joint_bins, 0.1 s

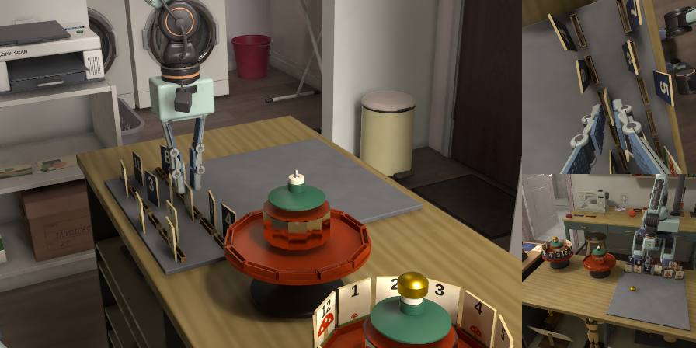R joints -7 35 -10 117 11 30 80, 457 -8 82, -1 0 -100, -100 2 1, 16. Torso joints 400. Base. Camera 119 -1088 582, 37 84 -40, 91 -42 -3

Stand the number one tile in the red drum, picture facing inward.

129 130 129 127 129 126 127 29 128 128 128 128
